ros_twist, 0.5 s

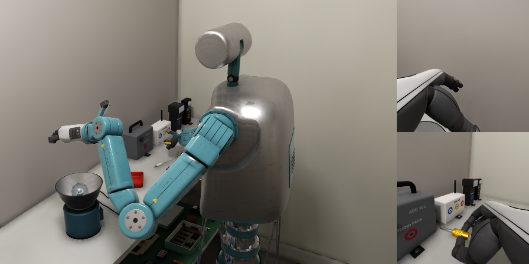R 425 -332 55, 66 -9 -75, 5 -98 17, 3, tips 18 34 106, 18 58 107, 7 45 63. L 547 211 314, 45 -70 -55, -84 -54 -1, 96, tips 15 12 123, 21 -106 124, 4 -106 125. Base. Camera -183 1228 878, 26 -87 -41, -95 -30 4

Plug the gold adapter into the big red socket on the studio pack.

right_twist: {linear: {x: 0.051, y: 0.058, z: -0.011}, angular: {x: -0.07, y: -0.04, z: -0.40}}
right_gripper: {position: 0.000}
right_thumb: {thumb_x: 0.000, thumb_y: 0.000, thumb_z: 0.000}
right_index: {index_x: 0.000, index_y: 0.000, index_z: 0.000}
right_middle: {middle_x: 0.000, middle_y: 0.000, middle_z: 0.000}
left_twist: {linear: {x: 0.000, y: 0.000, z: 0.000}, angular: {x: 0.00, y: 0.00, z: 0.00}}
left_gripper: {position: 0.096}
left_thumb: {thumb_x: 0.000, thumb_y: 0.000, thumb_z: 0.000}
left_index: {index_x: 0.000, index_y: 0.000, index_z: 0.000}
left_middle: {middle_x: 0.000, middle_y: 0.000, middle_z: 0.000}
cmd_vel: {linear: {x: 0.000, y: 0.000}, angular: {z: 0.000}}
